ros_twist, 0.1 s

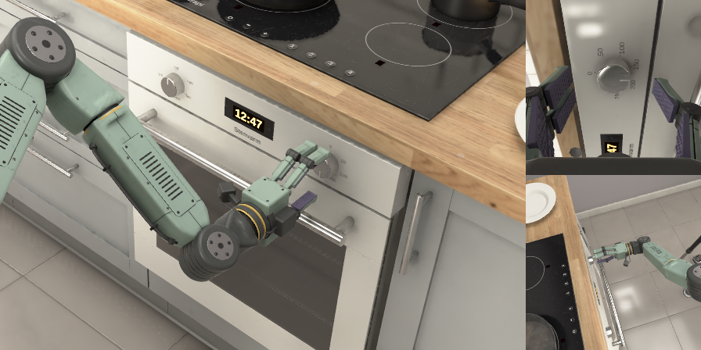R 828 -100 807, 100 0 0, 0 1 -100, 85. Camera -108 -686 1671, 63 46 -62, 63 -78 6

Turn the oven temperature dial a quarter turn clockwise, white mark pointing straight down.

twist: {linear: {x: -0.194, y: -0.001, z: 0.008}, angular: {x: 0.00, y: 0.00, z: 0.00}}
gripper: {position: 0.120}
